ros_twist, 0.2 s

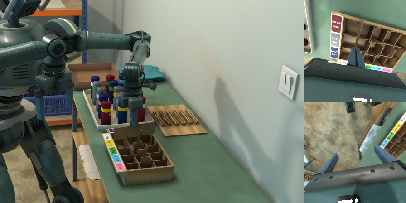R 389 -144 290, 0 0 -100, 0 100 0, 110. L 436 211 130, 5 6 -100, 80 -61 0, 2. Base. Camera 1395 -1069 921, -52 75 -40, 81 59 6

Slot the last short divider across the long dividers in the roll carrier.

right_twist: {linear: {x: 0.000, y: 0.000, z: 0.000}, angular: {x: 0.00, y: 0.00, z: 0.00}}
right_gripper: {position: 0.110}
left_twist: {linear: {x: -0.008, y: -0.014, z: -0.031}, angular: {x: 0.00, y: 0.00, z: 0.00}}
left_gripper: {position: 0.000}
cmd_vel: {linear: {x: 0.000, y: 0.000}, angular: {z: 0.00}}
